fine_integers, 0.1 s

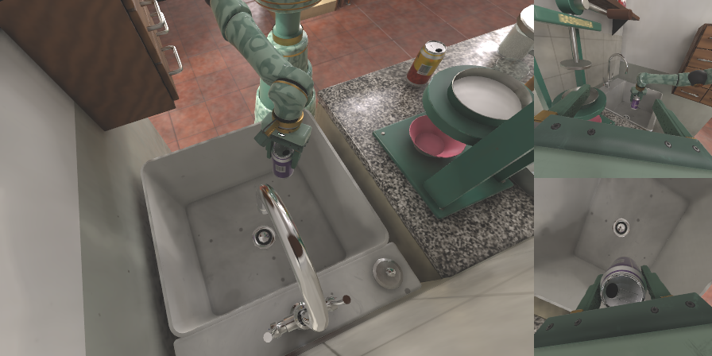R 584 -281 369, 11 -13 -98, -77 -64 0, 62. L 486 197 708, 47 -88 -11, -88 -45 -10, 110. Camera 905 -428 934, -44 14 -89, 38 93 -5
58360,-28130,36931,27731,-12966,2435,6247,48635,19663,70806,16290,-11017,15513,11000

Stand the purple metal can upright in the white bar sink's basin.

58408,-28113,35383,27279,-13785,2391,6170,48589,19665,70825,16282,-11020,15512,11000
